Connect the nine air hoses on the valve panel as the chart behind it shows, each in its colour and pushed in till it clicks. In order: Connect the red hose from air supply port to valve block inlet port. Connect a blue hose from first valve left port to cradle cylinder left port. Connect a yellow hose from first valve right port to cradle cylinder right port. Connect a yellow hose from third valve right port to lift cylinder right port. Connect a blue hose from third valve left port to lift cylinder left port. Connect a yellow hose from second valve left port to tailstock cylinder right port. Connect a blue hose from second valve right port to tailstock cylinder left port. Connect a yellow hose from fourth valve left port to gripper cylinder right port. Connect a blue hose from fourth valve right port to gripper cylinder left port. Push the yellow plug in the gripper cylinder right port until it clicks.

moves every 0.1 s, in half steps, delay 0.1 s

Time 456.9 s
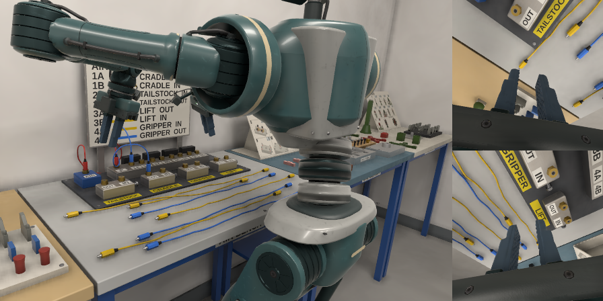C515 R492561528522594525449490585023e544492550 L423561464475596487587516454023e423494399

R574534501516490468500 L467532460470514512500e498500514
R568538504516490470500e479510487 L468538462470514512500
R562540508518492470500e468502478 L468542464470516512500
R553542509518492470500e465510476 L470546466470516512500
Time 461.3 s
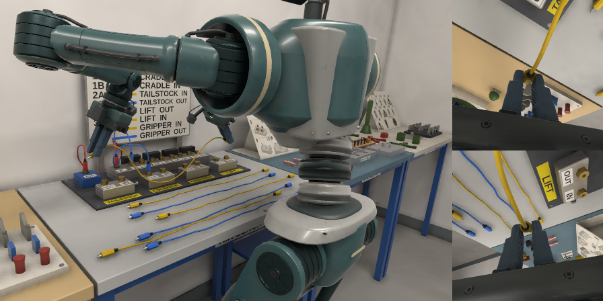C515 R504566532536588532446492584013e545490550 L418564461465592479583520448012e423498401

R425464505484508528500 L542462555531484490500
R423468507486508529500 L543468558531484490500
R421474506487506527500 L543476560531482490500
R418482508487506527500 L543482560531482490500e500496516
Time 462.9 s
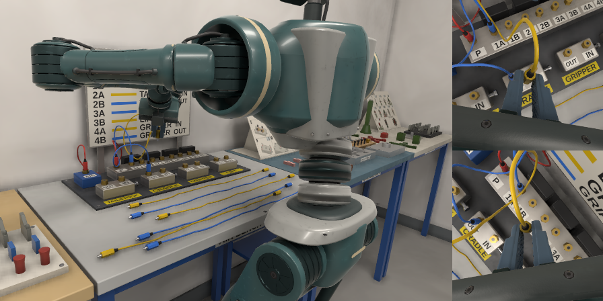C515 R438562539455588490473497596013e538508548 L450564509485580558598506517012e423513412

R460564499492504517500 L506564533519488494500
R470572496495502509500 L501570526510494497500
R480572496 L498570520
R488554497 L499554512
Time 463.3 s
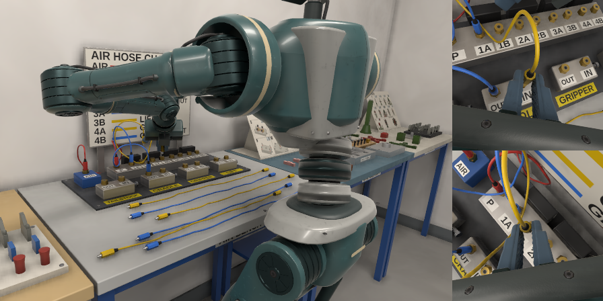C515 R430576539445582486476500597013e534519543 L451579516484573566597500524012e426524416

R494532497 L499532506
R498514498 L500514502
R500506498
R500502500
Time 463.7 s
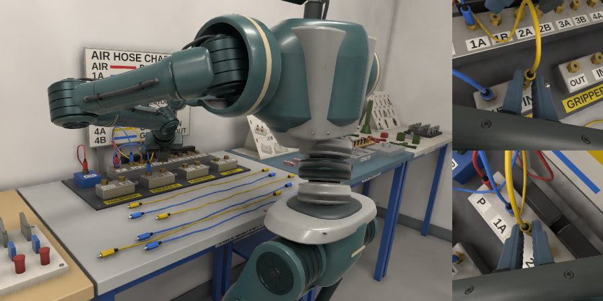C515 R428582539445582487476500597013e533522541 L451585517484573566597500523012e426526417

hold
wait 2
R502504500 L498506500
R504508502 L498510502
R502512502 L500512502
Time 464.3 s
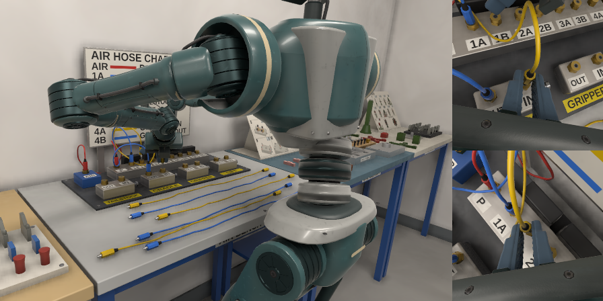C515 R429583539445583487476500597013e533522541 L451586517484573566597500524012e427527417

R500512500 L502512500
R500514498 L502516498
R502516500 L500518498
R502518500 L498520498e502504502
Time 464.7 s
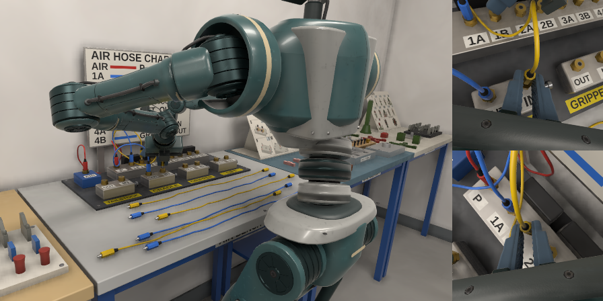C515 R429585539445582487476500597013e533524540 L452588518484573566597500523012e427528417

R504522500 L498524500
R504524500 L498526498
R504526500 L498526498
R506528501 L498530498
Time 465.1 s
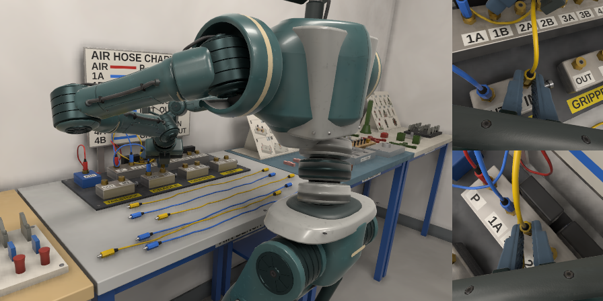C515 R429587539443581487476499597013e533525540 L452589517483572568597501523012e427529417

R506530501 L498532498
R506532501 L498526498
hold
R504520500 L498522498
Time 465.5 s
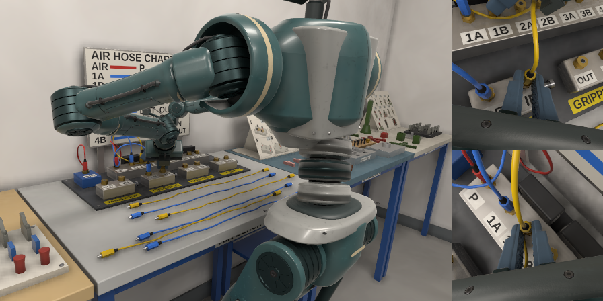C515 R429588539443581487476499597013e533526540 L452590517483571568597501523012e428530417

R504516500 L498518500
R504510500 L498512500
R502506500 L498508500
R502504500 L498506500
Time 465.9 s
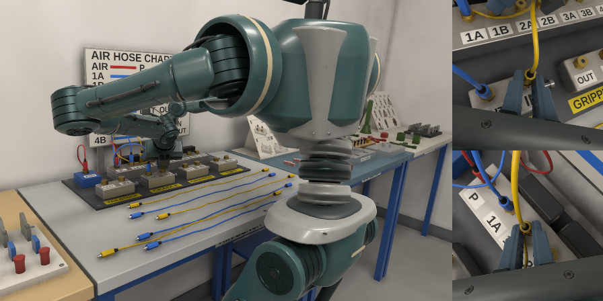C515 R429588539444582487476500597013e533525540 L452590517484572567597500523012e427530417

hold
hold
L500500500500500500500
hold
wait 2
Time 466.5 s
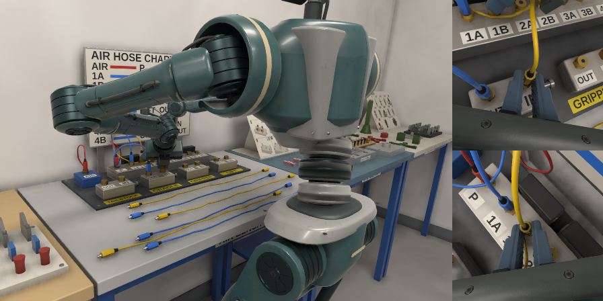C515 R429588539445582487476500597013e532525539 L452590517484572567597500523012e427530417

R502504500500500500510 L500500500500500500510
R502504500500500500507 L500500500500500500507
hold
hold
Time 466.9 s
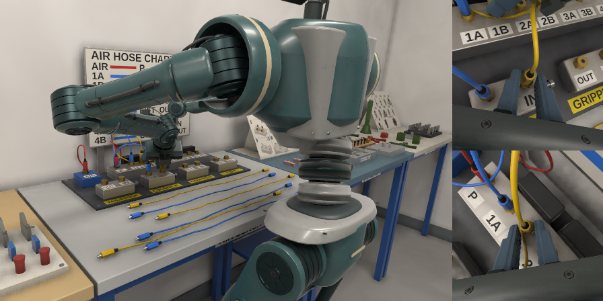C515 R429588539445582487476500597020e533526540 L452590518484572567597500523019e427530417

R500500498
hold
hold
R508488503 L501494490498500498500
R519472506 L503480478
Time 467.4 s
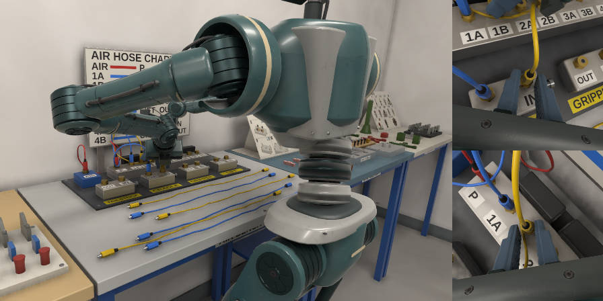C515 R429588539445582487476500597020e533526540 L452590517484573567597500523019e427529417

R535448508 L508456465
R549428510500500498500 L512436453498500502500
R553430511505498491500 L512436453489504505500
R551444510508494483503 L509448459479510506503
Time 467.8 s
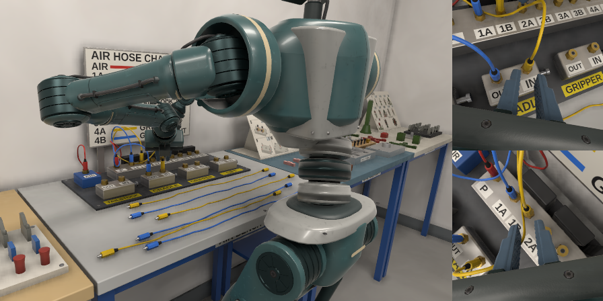C515 R438576541446583487476499597020e541519548 L453579509484574565597501523019e425525410

R551456510511492477500e516446516 L504460464473512507500
R555462509513492473500 L502464466469514508500
R561466510515492474500 L502466466467514510500e492444515
R565468510515492474500 L502468466467514510500
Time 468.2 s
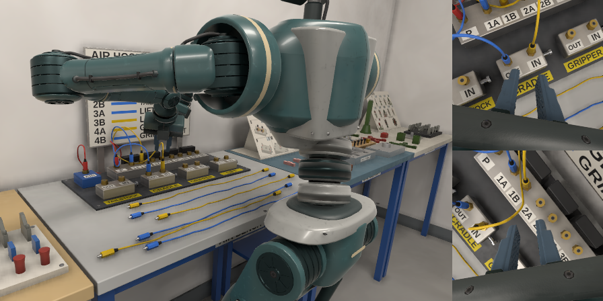C515 R450566542461592493470495595023e546508552 L454570501485585550599510512022e423514410

R569472510515492474500 L500472468467514508500
R573474511513492473500 L498474468467514508500
R577478511513492473500 L498478466467514508500
R581484512514492471500 L498480466469514508500
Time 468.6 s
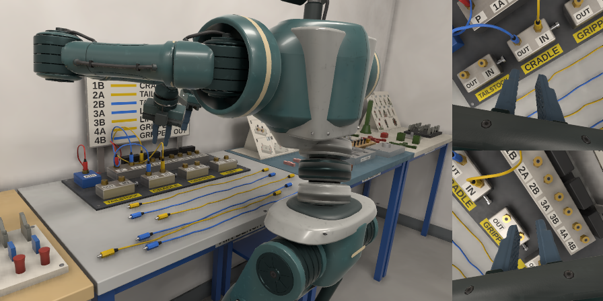C515 R466560545480598502463491593023e550500555 L454564493483594530598519498022e423504414

R583488512516492472500e525468507 L496484467469514508500
R585490514515492474500e527470507 L492490467467514510500
R587496515513492473500e529476508 L492494467467514510500
R589502517513492473500 L492496469469514508500
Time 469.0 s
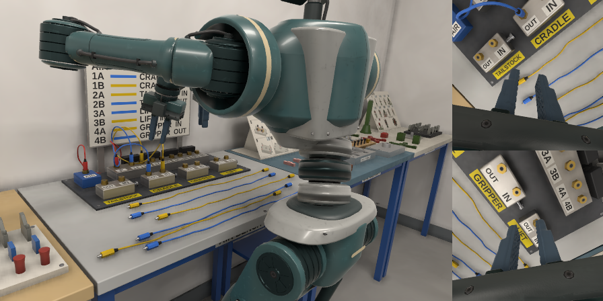C515 R484557547499599512456489589023e557493557 L452561485478597508596523482022e424499418

R590504519515492474500 L492502469469514508500
R588508519515492474500 L490506469469514508500
R586514519514494471500 L490510471469514508500
R586518521514494471500 L488514470467514510500e507494529
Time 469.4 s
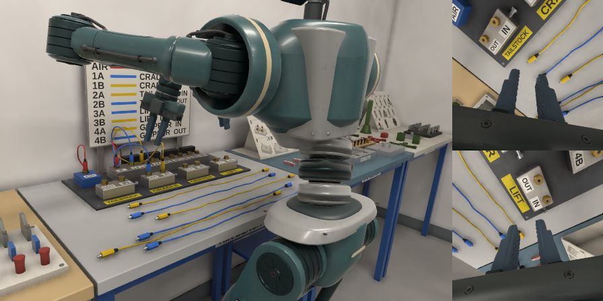C515 R504559551518596523449489585023e564490558 L450561478471595488591523466022e425496423

R582522522515492474500 L487520472469514510500e508494531
R578526524515492474500 L487524474469514508500e512490536
R574530523513492473500 L487526474469514508500e515488540
R570534523513492473500 L487530476469514508500e513496538
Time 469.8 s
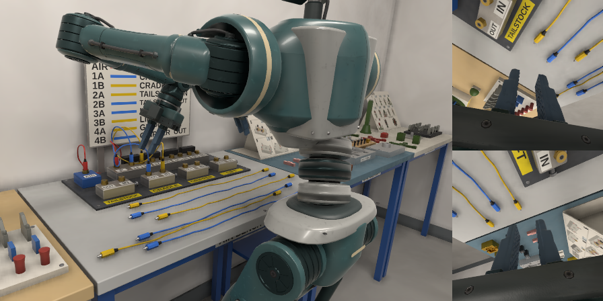C515 R522564555535587535442491581023e570491560 L447565472462587469585519451022e427495430

R566538524515492474500 L487534478469514508500e515514542
R558538523515492476500 L489538478469514508500e515526542
R552540522515492476500 L488542480469514508500
R546544522515492474500 L488542482469514510500
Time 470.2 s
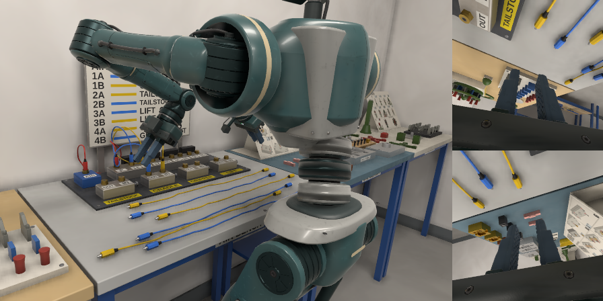C515 R536573560548574546436494576023e570494560 L445573468453575454578511438022e430497439

R538546521515492474500 L490544487469514510500
R530548520513492475500e465530494 L489548489471514509500
R524554515510496483500 L491554491479510506500
R517556510505498493500 L495558493490504503500
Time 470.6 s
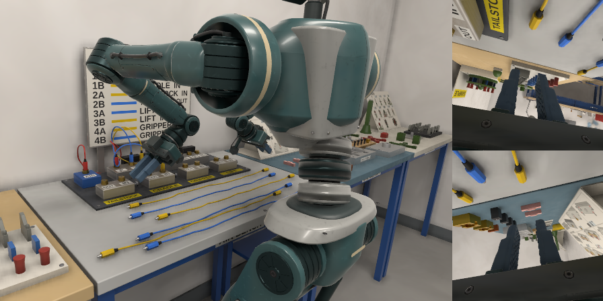C515 R545585565559558557431500572023e563503559 L442585464442558443570501429022e436508449

R509546507 L498546498
R504530502 L500530500
R500514500500500500500 L500516500
R500504500
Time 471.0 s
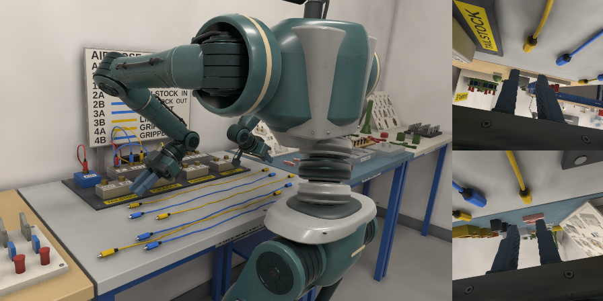C515 R546592566559557557431500572023e562508559 L442592464441557443570500428022e437513451

L500500500
hold
R500502500 L500500500500502500500
R498510502 L498510502500506500500
R495520505 L495522505500508500500
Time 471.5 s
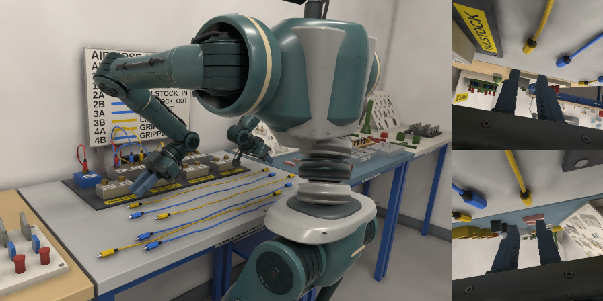C515 R546593566559557557431500572023e561509559 L441593464441557443569500428022e437513451

R493528507 L495528505500510500500
R495530505 L495530505500510500500
R498528502 L498528504
R500524500 L500524500
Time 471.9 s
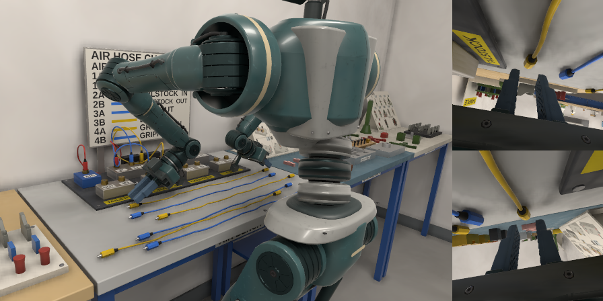C515 R545599567560557557431500572023e559514558 L440599465437557448564500423022e439517452

R500516500 L500516500
R500510500 L500510500
L500506500
hold
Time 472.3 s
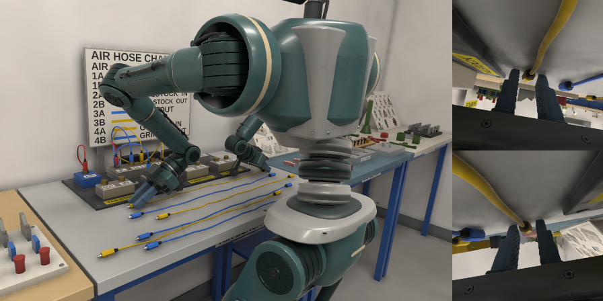C515 R545602567560557557431500572022e559515557 L440602465437557448564500423022e440519452

hold
R500504500500500500478 L500502500500500498477
hold
hold
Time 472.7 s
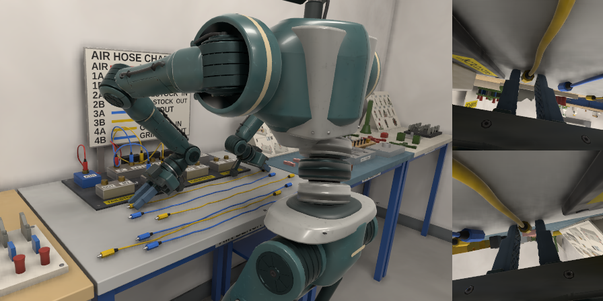C515 R545602568559556558431499572017e558515557 L441602465437557447564499423016e440519452

hold
hold
hold
R502488498 L498488502
R502470498496502501500 L500468504502500500500e492470499
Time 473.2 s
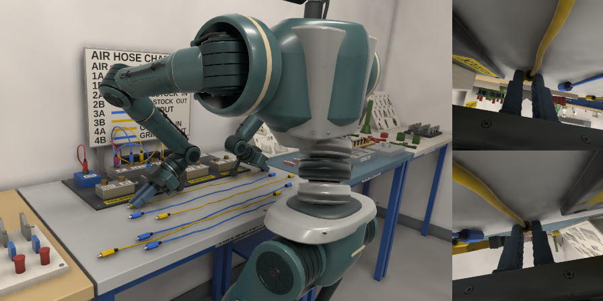C515 R545602568559556558431499572013e558515557 L441602465437557447564499423012e440519452

R496440500495504507500 L503440506508496497500
R494420497492506515500 L506418513515494492500
R490414497487508523500 L511412522522492487500
R488418497484510528500 L514416530526488485500
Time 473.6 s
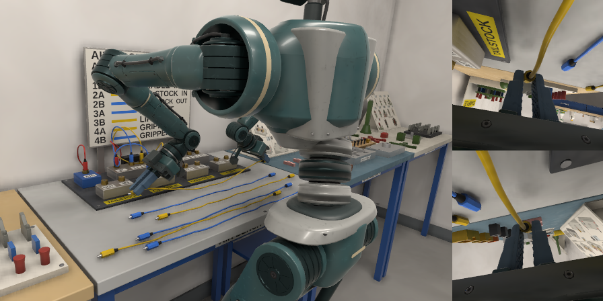C515 R544590567557562554432498574013e565506560 L441590467440563450565502424012e436509449

R484424498484512528500 L515422542528488483500
R482430500484510528500 L514426552528488483500e489448472
R478436501484510530500 L515434560528488483500
R476440501484512530500 L518438569530488484500
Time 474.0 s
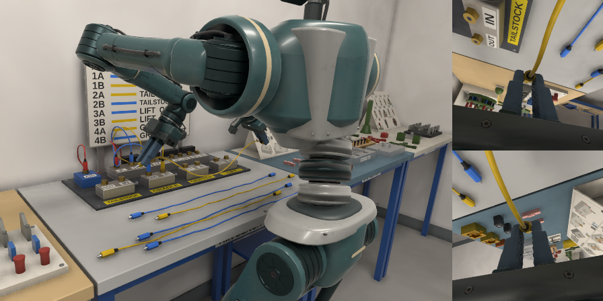C515 R541573567544579542439492579013e581495561 L445573476454579461572509432012e432497442

R474446501484510528500 L517444577530490484500
R471452503486510529500 L516452583530490484500
R471460505484512530500 L515458589530488484500
R469466502484510530500e535492494 L515464592530488484500e511492522
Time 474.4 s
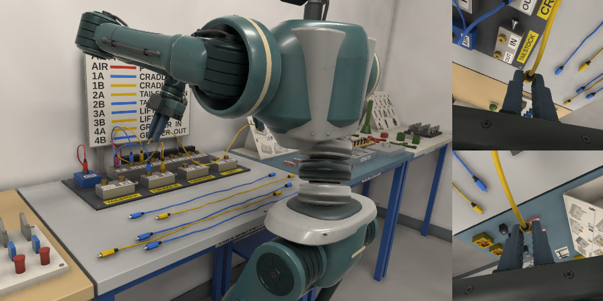C515 R534559567525593528449488585013e595491560 L449559495470593479581513442012e433492442

R467472504484510530500 L514474596530490484500e515498528
R465480504484510530500 L514480600530490484500e515506528
R467490504484510530500 L512488600530490484500e515514528
R467496504484510530500 L512494600530490484500e516520530
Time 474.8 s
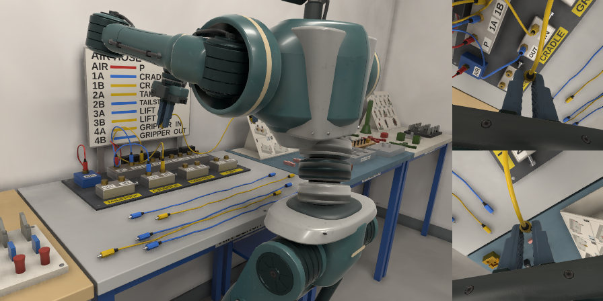C515 R528553568506598517458488590013e599490559 L452554514482598496586514451012e435492447

R468502502484510530500 L510504598530488484500e517524528
R466508502484510530500 L509510594532488484500
R466514502484510530500 L509518590532490484500
R468520502484512530500 L508524586530490484500
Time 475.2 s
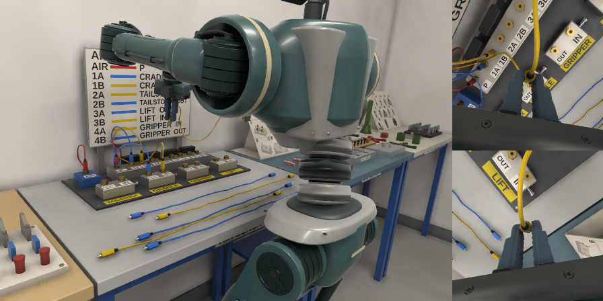C515 R520553569484599505468490594013e604494558 L455554535495598517592512462012e440497454

R470526500484512530500 L506530579530488484500
R472532501484510530500 L505536573532488484500
R472538499486510531500 L504542565532488484500
R472542499486510529500 L505546557530490484500
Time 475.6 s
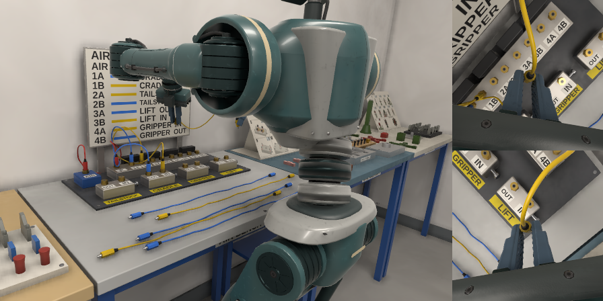C515 R513560570459591495479495598013e609501557 L457561555506591541596506474012e443509458

R474552499489508525500 L506558551524492487500e515550506
R478562499492506519500 L505570543517492490500e523546513
R482568498495502509500 L504576533511496495500
R484568498 L501574522
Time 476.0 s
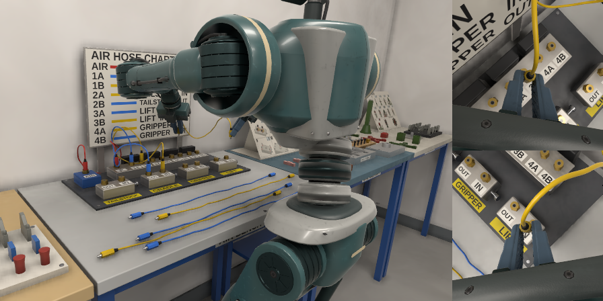C515 R507572570444582492484500599013e608507558 L459574565511582556598500481012e448520461

R488552497e475510507 L503556512
R496532498 L501534506
R500512500 L500516502
hold
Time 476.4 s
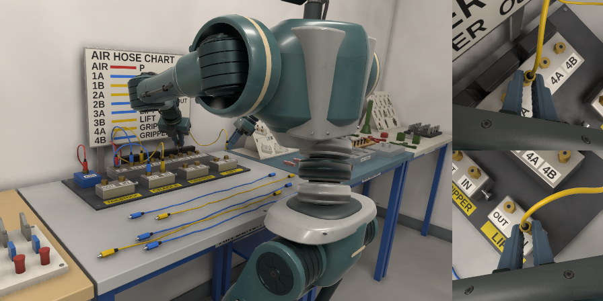C515 R505582569444582491484500599013e604508559 L459584568511582556598500480012e452524463

hold
L500500498
hold
hold
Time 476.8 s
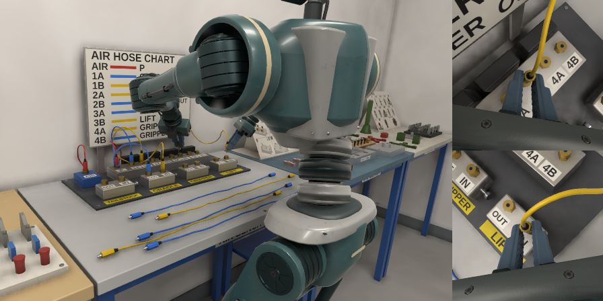C515 R505582569444582491484500599013e604509559 L459585568511582556598500480012e453524463

hold
R500506504 L502508500
R499510506 L502514500
R500512504 L502516500
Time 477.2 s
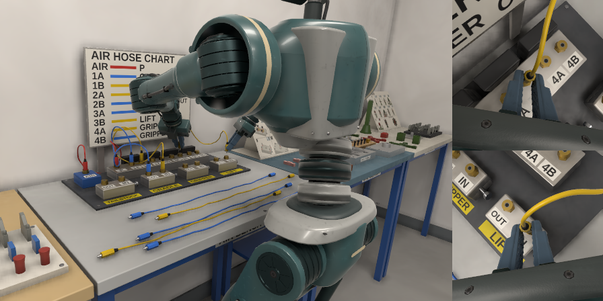C515 R505584570444582491484500599013e604509559 L459586568511582556598500480012e453525464

R500512502 L502516500
R502516500 L502518500
R502518500 L500518500
R502518502 L498522500
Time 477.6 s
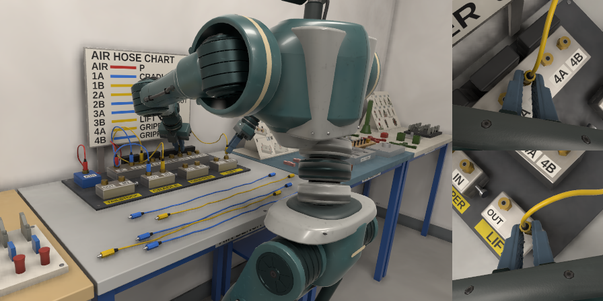C515 R505586570444582491484499599013e603510559 L459589568511582557598500480012e454527464

R502522500 L498524498
R504524500 L498528498
R504526500 L498530498
R504528500 L498532498
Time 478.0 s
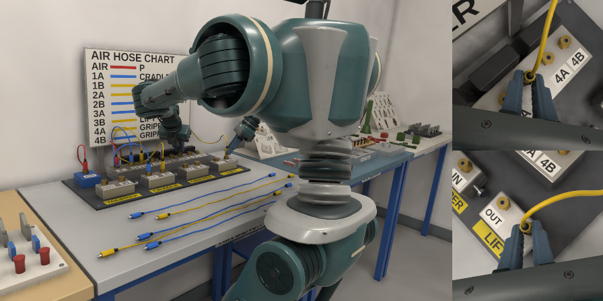C515 R505587570442581492484499599013e603511559 L459590567512581558598500480012e454528463

R504530500 L498532498
R504524500 L498528498
R504524500 L498530498
R504520500 L498526498
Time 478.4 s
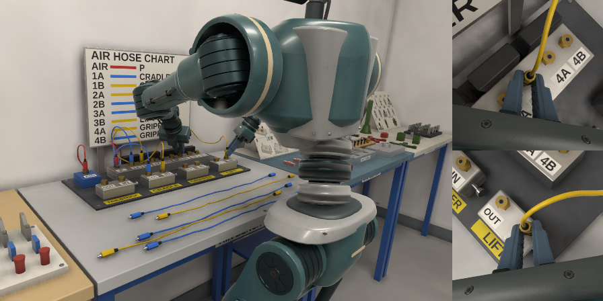C515 R505588570442581492484499599013e603512559 L459591567512580558598501480012e455529464

R504516500 L498520500
R502510500 L498514500
R502506500 L498510500
R502504500
